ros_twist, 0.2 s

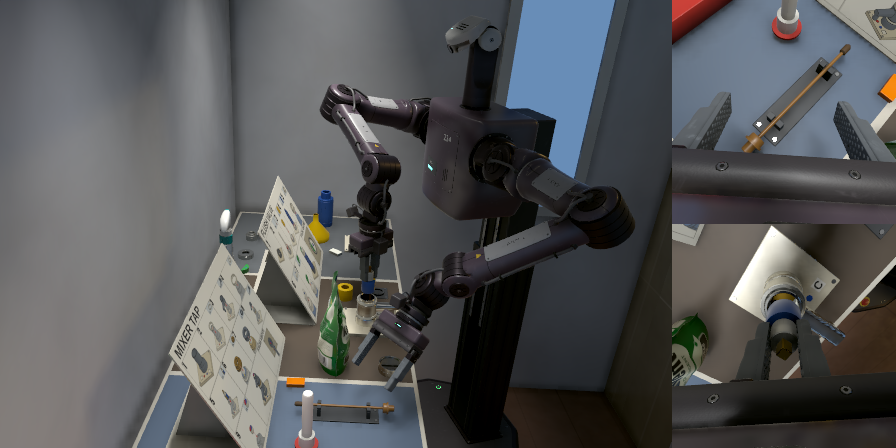R 347 99 151, -1 0 -100, -92 -38 1, 21. L 445 416 108, 66 26 -70, 37 -93 0, 90. Base. Camera 814 1282 860, -27 -87 -41, -96 28 4

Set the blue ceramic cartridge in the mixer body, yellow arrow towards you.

right_twist: {linear: {x: -0.001, y: -0.001, z: -0.019}, angular: {x: 0.00, y: 0.00, z: 0.00}}
right_gripper: {position: 0.000}
left_twist: {linear: {x: -0.001, y: -0.002, z: 0.001}, angular: {x: 0.00, y: 0.00, z: 0.00}}
left_gripper: {position: 0.090}
cmd_vel: {linear: {x: 0.000, y: 0.000}, angular: {z: 0.00}}
